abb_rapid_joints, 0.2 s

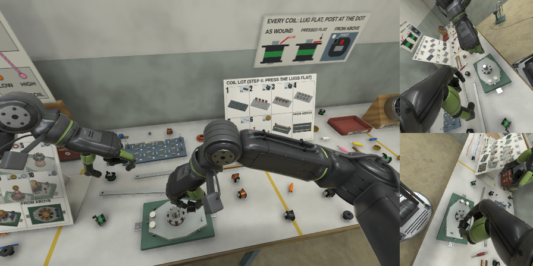R joints 73 17 -74 115 78 -81 3, 322 55 946, 1 -20 -98, -2 98 -20, 10, tips 15 30 124, 15 64 125, 7 45 63, -10 42 56, -22 41 51. L joints 31 65 -11 123 100 -87 -25, 360 255 1005, -1 0 -100, -36 93 0, 37, tips 15 -11 114, 15 -83 115, 6 -43 74, -10 -40 66, -21 -39 60. Torso joints 406. Base. Head 6 41. Camera 106 10 1383, 75 7 -66, 10 -100 0
T_ROB_R: MoveAbsJ [73.4,16.6,-74.2,114.7,78.1,-81.0,2.9], vmax, fine, tool0;
T_ROB_R: g_MoveTo 9.8;
T_ROB_R: Set_thumb [15.4,29.6,123.7];
T_ROB_R: Set_index [15.1,64.1,124.9];
T_ROB_R: Set_middle [6.8,44.6,62.6];
T_ROB_R: Set_ring [-10.0,41.9,56.3];
T_ROB_R: Set_little [-21.6,41.5,50.9];
T_ROB_L: MoveAbsJ [31.4,65.4,-11.2,122.7,100.2,-86.8,-24.7], vmax, fine, tool0;
T_ROB_L: g_MoveTo 37.4;
T_ROB_L: Set_thumb [15.2,-10.8,114.3];
T_ROB_L: Set_index [15.4,-82.9,114.8];
T_ROB_L: Set_middle [6.1,-43.4,74.1];
T_ROB_L: Set_ring [-9.6,-40.1,65.9];
T_ROB_L: Set_little [-21.3,-38.6,59.8];
Set_torso [405.7];
Set_base [0.0,0.0,0.0];
Set_head [5.6,41.2];

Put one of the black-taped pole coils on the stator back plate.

T_ROB_R: MoveAbsJ [73.4,16.5,-74.2,114.4,78.1,-81.0,2.8], vmax, fine, tool0;
T_ROB_R: g_MoveTo 0.0;
T_ROB_R: Set_thumb [16.3,39.4,120.9];
T_ROB_R: Set_index [16.5,54.2,122.0];
T_ROB_R: Set_middle [6.8,44.6,62.5];
T_ROB_R: Set_ring [-10.3,41.7,56.3];
T_ROB_R: Set_little [-21.1,41.0,51.2];
T_ROB_L: MoveAbsJ [31.3,65.4,-11.1,122.4,100.2,-86.7,-25.0], vmax, fine, tool0;
T_ROB_L: g_MoveTo 37.6;
T_ROB_L: Set_thumb [15.2,-10.7,114.3];
T_ROB_L: Set_index [15.4,-82.6,114.8];
T_ROB_L: Set_middle [6.1,-43.6,73.8];
T_ROB_L: Set_little [-21.1,-38.6,59.9];
Set_base [2.4,1.2,1.3];
Set_head [5.8,41.2];
